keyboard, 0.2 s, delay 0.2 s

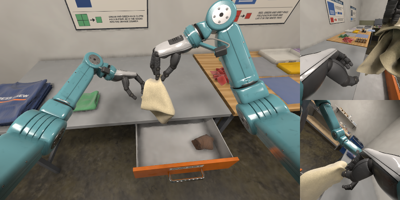R 29 253 360, -26 97 -2, -96 -26 -6, 0, tips 22 33 125, 22 50 126, 5 44 124. L -51 395 424, 47 77 -43, -67 0 -74, 38, tips 15 -20 124, 21 -73 125, 4 -73 126. Base. Head -6 46. Camera 1406, 0 72 70, 100 0 0

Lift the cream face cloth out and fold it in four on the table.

L> d10 r1 s10 x2 thumb 0 1 0 index 0 -1 0 middle 0 -1 0
